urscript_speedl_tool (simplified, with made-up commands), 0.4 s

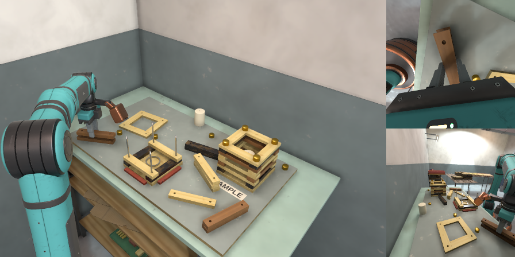R -401 731 1025, 0 100 0, 16 0 99, 28. Base. Camera 789, 1 57 82, 100 -2 0

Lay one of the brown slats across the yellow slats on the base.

speedl(in_tool([-0.130, -0.052, -0.118, -0.01, 0.01, -0.58]), a=5)
rq_move(203)
set_base([0.000, 0.000, 0.000])
